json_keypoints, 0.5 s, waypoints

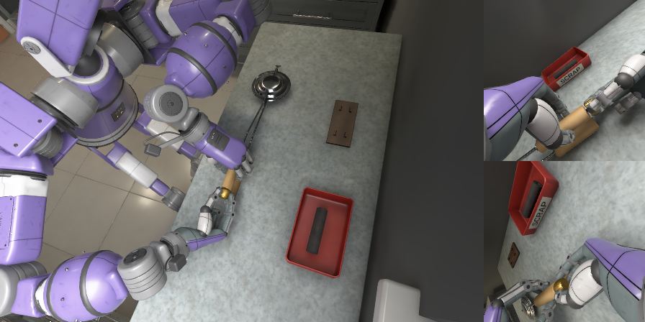R 498 -75 65, -22 97 1, 49 12 -86, 14, tips 14 30 124, 24 59 126, 6 59 125, -10 40 62. L 486 -18 71, 0 -1 -100, -99 -14 0, 19, tips 15 -28 124, 20 -62 126, 5 -61 126, -13 -60 121. Base. Camera 714 -174 633, -35 30 -89, 84 52 -16
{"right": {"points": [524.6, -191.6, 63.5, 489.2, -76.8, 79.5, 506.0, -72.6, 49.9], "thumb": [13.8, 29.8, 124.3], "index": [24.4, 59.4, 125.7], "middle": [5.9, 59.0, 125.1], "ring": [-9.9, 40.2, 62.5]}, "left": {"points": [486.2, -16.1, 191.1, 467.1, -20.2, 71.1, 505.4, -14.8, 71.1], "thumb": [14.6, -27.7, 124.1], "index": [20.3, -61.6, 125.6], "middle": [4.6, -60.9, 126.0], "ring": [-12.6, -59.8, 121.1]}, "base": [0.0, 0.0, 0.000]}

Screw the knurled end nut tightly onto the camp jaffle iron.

{"right": {"points": [525.5, -191.8, 64.8, 504.6, -73.5, 72.9, 493.9, -75.9, 56.2], "thumb": [17.7, 47.4, 119.2], "index": [22.3, 50.6, 122.6], "middle": [5.8, 52.1, 122.1], "ring": [-9.9, 40.7, 58.5]}, "left": {"points": [486.5, -15.9, 190.9, 474.7, -18.9, 71.0, 498.2, -15.7, 70.9], "thumb": [14.0, -42.5, 120.1], "index": [20.6, -53.7, 122.8], "middle": [4.1, -58.0, 124.3], "ring": [-12.3, -57.1, 120.0]}, "base": [0.1, 0.0, 0.000]}
